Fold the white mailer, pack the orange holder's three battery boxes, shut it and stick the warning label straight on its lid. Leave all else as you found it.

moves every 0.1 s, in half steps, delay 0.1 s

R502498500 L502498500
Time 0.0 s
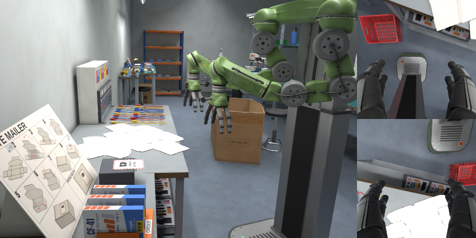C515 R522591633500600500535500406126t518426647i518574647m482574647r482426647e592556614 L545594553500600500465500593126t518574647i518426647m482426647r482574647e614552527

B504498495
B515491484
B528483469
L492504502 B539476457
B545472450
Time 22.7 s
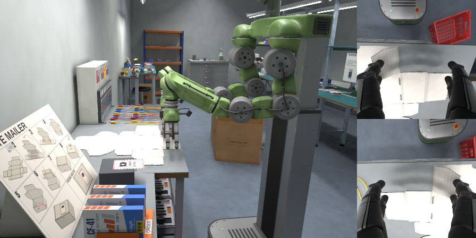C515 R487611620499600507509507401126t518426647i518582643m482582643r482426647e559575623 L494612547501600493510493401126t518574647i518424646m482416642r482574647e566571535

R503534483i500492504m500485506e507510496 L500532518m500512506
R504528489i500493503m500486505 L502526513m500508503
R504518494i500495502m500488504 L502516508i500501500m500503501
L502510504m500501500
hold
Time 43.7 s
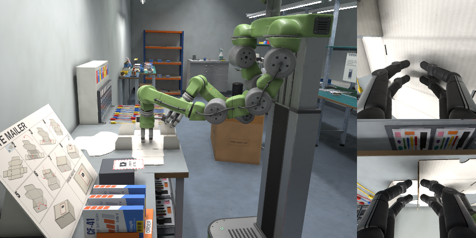C515 R491609612443582494511501401016t518484647i518516647m482516647r482484647e591598628 L465620582496592538509538408020t518514643i518478647m482478647r482515644e541575541

Rt500505500i500495500m500495500r500505500
hold
Rt500505500i500495500m500495500r500505500
Rt500505500i500495500m500495500r500505500
Rt500505500i500495500m500495500r500505500
Rt500505500i500495500m500495500r500505500
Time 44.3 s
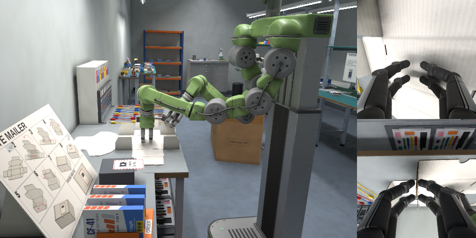C515 R491609612443582494511501401003t518491647i518510647m482510647r482490647e591598628 L465620582496592538509538408020t518514643i518478647m482478647r482515644e541575541

R493494499501500497500t500501500i500497500m500495500r500505500
R481484498502500490500t500503498i500494497m500496498r500504498
R470478497501500488500t500507496i500489494m500492495r500509495
R465478497502502486500t500510495i500486493m500488493r500512493
R463480498502500486500i500488494
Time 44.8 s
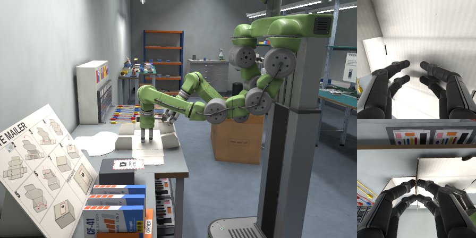C515 R487606611449586495510501401000t519493646i518508646m482506646r482494646e583596626 L465620582495592538509538408020t518514643i518478647m482478647r482515644e541575541

R462484496502500486500i500487495
R461486497502500486500i500487494
R461490497502500486500
R460494495502500486500
R460498495502500486500
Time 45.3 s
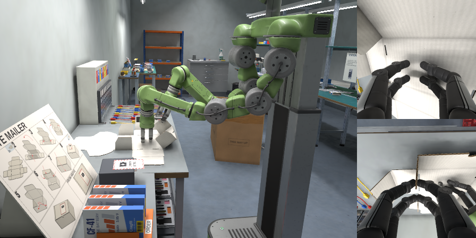C515 R478603611461592497510501401000t519493646i518507646m482506645r482494645e566590623 L465620582495592538509538408020t518514643i518478647m482478647r482515644e541575541

R458504496500500487500
R459508498501500488500
R462512499503500487500
R462516496502500486500
R465520497502500486500
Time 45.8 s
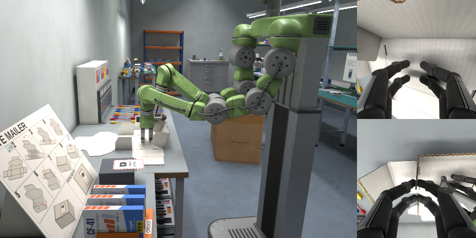C515 R468604609474597498510501401000t519493646i518507646m482506645r482494645e551583621 L465620582495592538509538408020t518514643i518478647m482478647r482515644e541575541

R467524496502500486500
R477520498500500491500
R488512499
hold
R501502502501500502500
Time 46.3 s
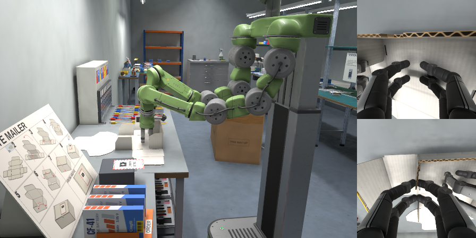C515 R462608609483599498510500401000t519493646i518507646m482506645r482494645e542579620 L465620582495592538509538408020t518514643i518478647m482478647r482515644e542575541

hold
R502502499
Ri501488495
Rt500505498i500494498m500494498r500506498
R500502500t501500500i500499500m500499500r500501500
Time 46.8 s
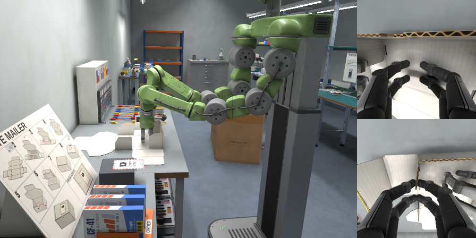C515 R462608609483599499510501401000t519493646i518507646m482506646r482494645e542579620 L465620582495592538509538408020t518514643i518478647m482478647r482515644e541575541

R496494500t500499500i500501500m500501500r500499500
R490480498t500498500i500501500m500502500r500498500
R469466495t499498499i500502499m500502499r500498499
R439460490t499495500i500505500m500505500r500495500
R415464486t499489500i500511500m500511500r500489500
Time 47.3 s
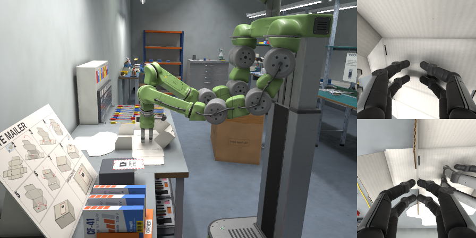C515 R458603608483598499510501401002t519491646i518509646m482508646r482492646e538577620 L465620582495592538509538408020t518514643i518478647m482478647r482515644e542575541

R401478485500498500500t500485501i500515501m500516501r500484501
R398492484i500513501m500514501r500486501
R403504484t500493500i500508500
R425522488
R454544492
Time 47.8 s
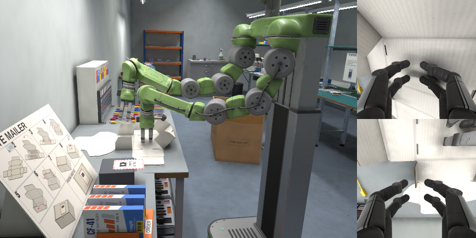C515 R432601604484599499511501401034t519475647i518525647m482525647r482475647e516563616 L465620582495592538509538408020t518514643i518478647m482478647r482515644e542575541

R476552496
R490542498
R496526500
R500512500
hold
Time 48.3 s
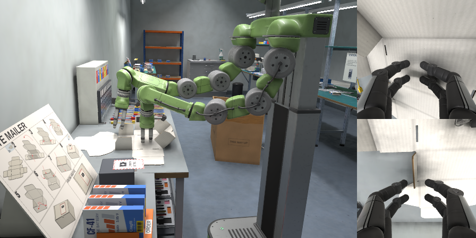C515 R427610603483599499511501401035t518474646i518526646m482526647r482475647e512563616 L465620582495592538509538408020t518514643i518478647m482478647r482515644e542575541

hold
hold
Rt500502500i500498500m500497500r500503500
Rt500505500i500495500m500495500r500505500
Rm500495500r500505500
Rt500505500i500495500m500495500r500505500
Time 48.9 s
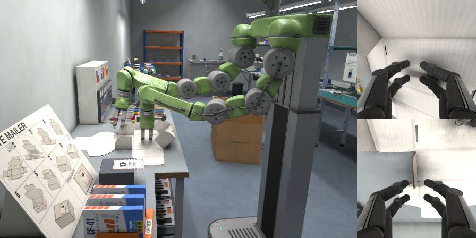C515 R427610603483598499511501401029t518477646i518523646m482523647r482478647e513564616 L465620582495592538509538408020t518514643i518478647m482478647r482515644e542575541

Rt500505500i500495500m500495500r500505500
Rt500505500i500495500m500495500r500505500
Rt500505500i500495500m500495500r500505500
Rt500505500i500495500m500495500r500505500
Rt500505500i500495500m500495500r500506500
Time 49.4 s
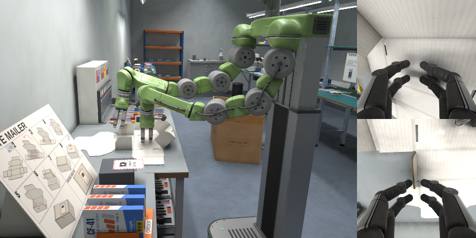C515 R427610603483598499511501401015t518485646i518516646m482516647r482485647e513564616 L465620582495592538509538408020t518514643i518478647m482478647r482515644e542575541

Rt500505500i500495500m500495500r500506500
Rt500505500i500495500m500494500r500506500
Rt500505500i500495500m500494500r500506500
Rt500505500i500495500m500494500r500506500
Rt500502500i500495500m500495500
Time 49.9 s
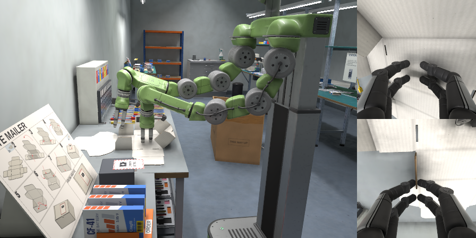C515 R427610603483598499511501401001t518492647i518509647m482508647r482493647e513564616 L465620582495592538509538408020t518514643i518478647m482478647r482515644e542575541

Rt500502499i500496498m500496498r500504498
Rt500506497i500491495m500491495r500509495
Rt500510495i500487493m500486492r500514492
Rm500487493
R503498501m500487494
R512488501499500507500
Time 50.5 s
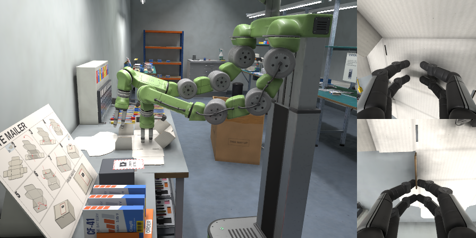C515 R427610603483599499511501401000t518493646i518508646m482506646r482495646e513564616 L465620582495592538509538408020t518514643i518478647m482478647r482515644e542575541

R521480503497500513500
R529476504498500514500
R531476505498500514500
R532480502498500514500
R533482504497500513500
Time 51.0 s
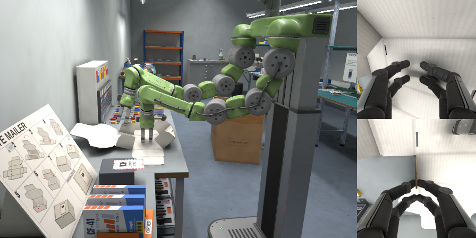C515 R432606604472596497511500401000t518493646i518508646m482506646r482495646e521572617 L465620582495592538509538408020t518514643i518478647m482478647r482515644e542575541

R535484503499500512500
R536488505500500513500
R538490504500500513500
R538494504497500513500
R536496505497500513500
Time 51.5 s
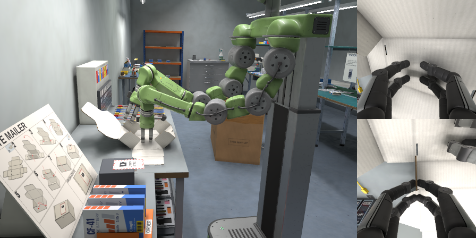C515 R440603605460591496511501401000t518493646i518508646m482506646r482495646e533581618 L465620582495592538509538408020t518514643i518478647m482478647r482515644e542575541

R536500505497500513500
R538504504500500513500
R538506504500500513500
R536510505497500513500
R533512504497500513500
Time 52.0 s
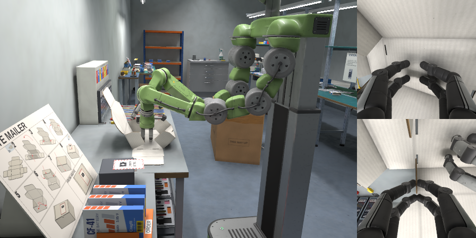C515 R449603606448585495511501401000t518493646i518508646m482506646r482495646e546590620 L465620582496592538509538408020t518514643i518478647m482478647r482514644e542575541

R533516504498500514500
R530518503499500512500
R521514501499500507500
hold
hold
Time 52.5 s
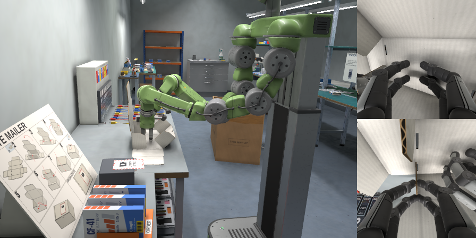C515 R456605607438578494511500401000t518493646i518508646m482505646r482495646e559596622 L465620582496592538509538408020t518514643i518478647m482478647r482514644e542575541

hold
R503510501t500515493i499480490m500481490r500519490 L507520501t500509504i500499500m500499500
R503514501t500520489i500473485m500474484r500526485 L507516501t500510504i500498500m500498500r500510503
R503518501i499473484r500526484 L507502501t500511504i500496500m500496500r500511503
R502520499 L509482500t500512504r500511503
R502522499m500473484 L516452492t500512503r500511502
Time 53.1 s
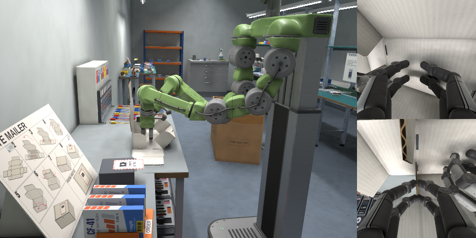C515 R456606607437577493511500401000t518494646i518507646m482505646r482496645e560597622 L465620583496592538509538408024t518516644i518477647m482476647r482517645e541575541

Ri499473484 L524420486t500508502
L533410477499500503500t500502500r500502500
L542414472496500504500t500499500
L542432468489498514500r500499500
L537452466485494523500
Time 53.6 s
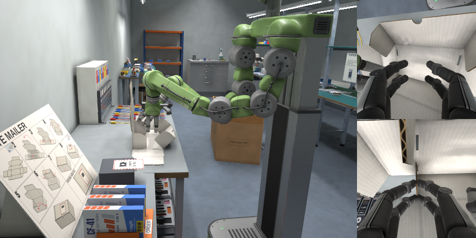C515 R456606607437577493511500401000t518494646i518507646m482505646r482496645e561597622 L472602578494593537509537408037t518528647i518474647m482474647r482527647e546572540

L530472467482494527500
L525484470480494528500
L522492471479494530500
L520494472479492530500
L520496472481492529500
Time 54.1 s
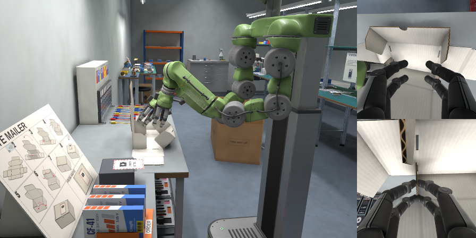C515 R456606607437577493511500401000t518494646i518507646m482504645r482497645e561597622 L479594569468592521506524403036t518526647i518474647m482474647r482526647e561578538

L518496473481494529500
L518496473481494529500
L518498473479492530500
L520504472479492530500
L518512473483494529500
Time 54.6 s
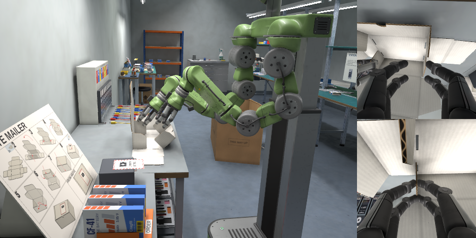C515 R456606607437577493511500401000t518494646i518507646m482504645r482496644e561597622 L484593561443582503508509401036t518526647i518474647m482474647r482526647e577587536

L512532483487496520500
L505552493494498510500
L501548497497498504500
L500532500
L500516500
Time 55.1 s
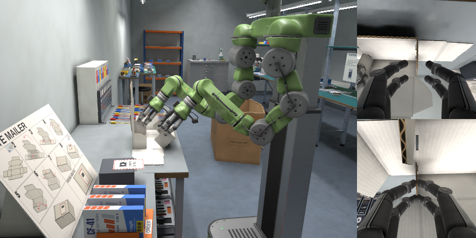C515 R456606607437577493511500401000t518494646i518507646m482505645r482496644e561597622 L486601557431572493511501401036t518526647i518474647m482474647r482526647e589594532

hold
hold
hold
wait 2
L496502502
L495502503
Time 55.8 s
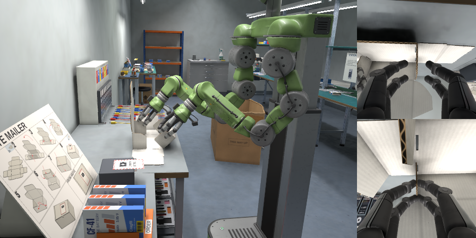C515 R456606607437577493511500401000t518494646i518507646m482506646r482496644e561597622 L486603557431572493511501401036t518526647i518474647m482474647r482526647e590594532

hold
Rt501519489i499473484
Ri499473484
Ri499473484
Rt500519489i499473484m500474484 Lt500495500i500504500m500504500r500496500
Lt500494500i500505500m500506500r500495500
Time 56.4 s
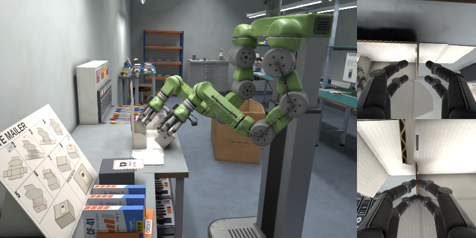C515 R456606607437577493511500401000t519494646i518507646m482505646r482497644e561597622 L485603557431572493511501401036t518526647i518474647m482474647r482526647e589594532

Lt500494500i500505500r500495500
Lt500494500i500505500m500506500r500495500
Lt500494500i500505500m500506500r500495500
Lt500494500i500505500m500506500r500495500
Lt500494500i500505500m500506500r500495500
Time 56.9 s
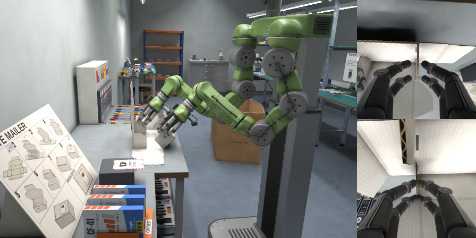C515 R456606607437577493511500401000t519494646i518507646m482505645r482497644e561597622 L485603557431572493511501401019t518516647i518482647m482483647r482519647e589594532

Lt500494500i500505500m500506500r500495500
Lt500494500i500505500m500506500r500495500
Lt500494500i500505500m500506500r500494500
Lt500494500i500506500m500506500r500494500
Li500506500m500506500r500494500
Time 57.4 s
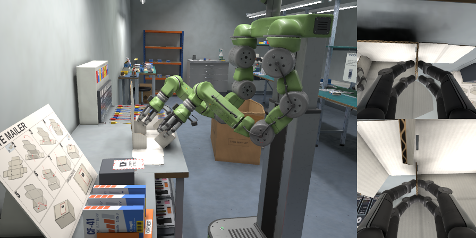C515 R456606607437577493511500401000t519494646i518507646m482505645r482497644e561597622 L485603557431572493511501401003t518507647i518489647m482491647r482511647e589594532

L496500500499500498500t500499500i500501500r500494500
L485494496501500493500t500496498i500504498m500503498r500497498
L473492495503500487500t500492496i500510495m500509495r500491495
L470496497501500484500t500488494i500517492m500515492r500486492
L470500497501500484500t500487493i500518491m500516491r500484492
